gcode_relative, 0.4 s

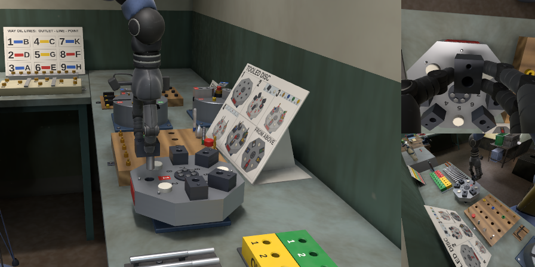R 353 -757 986, 0 1 -100, 40 92 1, 33, tips 0 -28 176, 15 27 178, -15 27 177. Camera -167 -1609 1356, 59 74 -33, 79 -61 3

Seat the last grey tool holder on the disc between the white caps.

G91 G1 X-7.7 Y-9.9 Z-8.8 A0.0 B0.0 C0.0 S18.6
